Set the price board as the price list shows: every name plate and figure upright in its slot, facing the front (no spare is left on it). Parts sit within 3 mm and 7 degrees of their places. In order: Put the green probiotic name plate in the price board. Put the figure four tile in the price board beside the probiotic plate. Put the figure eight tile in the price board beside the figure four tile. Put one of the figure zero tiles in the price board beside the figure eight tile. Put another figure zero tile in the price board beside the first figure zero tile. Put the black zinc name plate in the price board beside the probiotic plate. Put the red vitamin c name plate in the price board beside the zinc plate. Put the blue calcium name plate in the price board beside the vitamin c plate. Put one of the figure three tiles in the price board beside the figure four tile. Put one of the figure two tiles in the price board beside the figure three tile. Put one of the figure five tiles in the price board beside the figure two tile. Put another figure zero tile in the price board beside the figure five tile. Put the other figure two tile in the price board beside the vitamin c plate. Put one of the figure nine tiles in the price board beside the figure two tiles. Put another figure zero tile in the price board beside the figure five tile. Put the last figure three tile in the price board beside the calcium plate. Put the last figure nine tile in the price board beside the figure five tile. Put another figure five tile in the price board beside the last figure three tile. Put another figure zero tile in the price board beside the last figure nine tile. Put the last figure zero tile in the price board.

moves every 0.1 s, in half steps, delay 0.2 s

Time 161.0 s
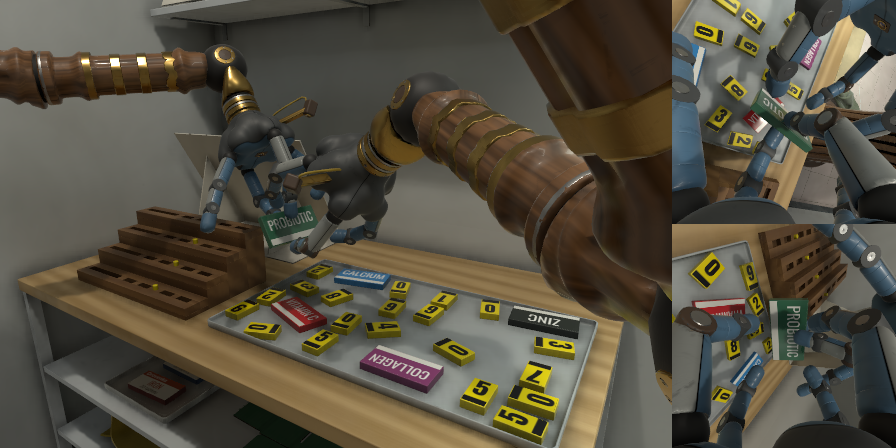C516 R487546426448560561527443578088t500446678i553499678m500553678r447499679e537518281 L475546436539581456552441438007t500513679i631500670m500487679r367500668e355488421

R531496470478508495500t500512500i488500500m500489500r507500500 L410498522535540462500i494500503r508500505
R536512475463516492500t500504500i496500500m500496500r505500500 L408500521538540465500i494500503r507500504
R541526482454522486500t500504500i496500500m500496500r504500500 L405502523541538470500i495500503
R540538486450524483500t500502499i496500498m500496498r506500498 L403506522542536474500i495500502
R537546488449528481500t500502500i498500500m500498500r502500500 L399506521543536479500
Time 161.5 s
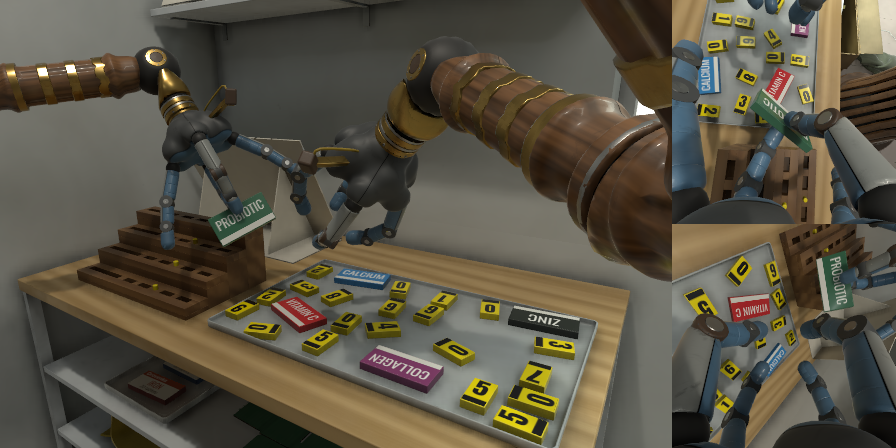C516 R496547419456574552532459585063t500459679i541500679m500541679r458500679e543513280 L452546443551579466510455411008t500514679i623500674m500487679r379500675e331495412

R535550489451530479500i498500499m500498499r503500499e528470588 L395508521545534483500r502500501e424514445
R532554493454530476500t500504499i495500499m500494499r506500498 L393510522545530489500i497500501e426508445
R530558492456530474500t500501500i500500501m500499500r501500500 L393510522546528495500e427498450
R526560493462528476500t500503499i496500499m500496499r504500499 L391512524544526503500e430490452
R524558495468524477500t500498501i503500502m500503502r496500502 L391516524543522509500e434484455
